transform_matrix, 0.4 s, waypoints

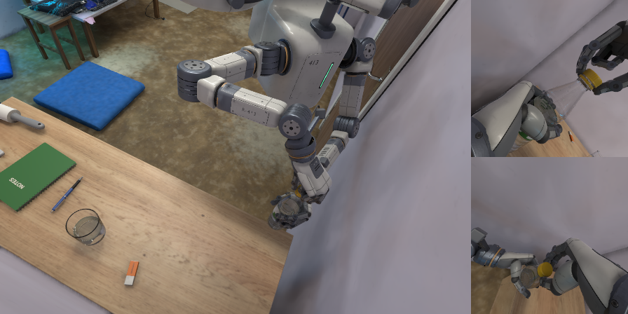R 452 -215 237, -2 -2 -100, 88 47 -3, 22, tips 15 23 124, 24 62 125, 7 58 125, -10 41 57, -21 41 52. L 455 -251 131, -1 -100 2, -100 1 -3, 26, tips 17 -12 123, 22 -57 125, 8 -48 125, -12 -56 121, -27 -68 109. Camera 649 -569 792, -50 32 -80, 34 93 15
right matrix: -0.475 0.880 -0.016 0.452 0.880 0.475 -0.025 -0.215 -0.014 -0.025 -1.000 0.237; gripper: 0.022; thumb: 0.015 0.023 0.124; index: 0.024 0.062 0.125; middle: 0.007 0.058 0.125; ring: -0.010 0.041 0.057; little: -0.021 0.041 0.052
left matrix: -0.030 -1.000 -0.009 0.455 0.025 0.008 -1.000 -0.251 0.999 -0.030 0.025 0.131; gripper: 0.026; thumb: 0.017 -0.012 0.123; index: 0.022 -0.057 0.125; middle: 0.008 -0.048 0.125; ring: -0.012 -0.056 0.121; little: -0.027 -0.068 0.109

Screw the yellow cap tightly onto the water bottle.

right matrix: 0.111 0.994 -0.024 0.452 0.993 -0.112 -0.026 -0.217 -0.029 -0.021 -0.999 0.236; gripper: 0.007; thumb: 0.018 0.050 0.116; index: 0.022 0.049 0.121; middle: 0.005 0.046 0.119; ring: -0.010 0.043 0.056; little: -0.022 0.042 0.051
left matrix: -0.029 -1.000 -0.008 0.456 0.023 0.007 -1.000 -0.251 0.999 -0.029 0.023 0.131; gripper: 0.011; thumb: 0.018 -0.028 0.122; index: 0.021 -0.048 0.122; middle: 0.005 -0.039 0.121; ring: -0.012 -0.057 0.121; little: -0.027 -0.067 0.108
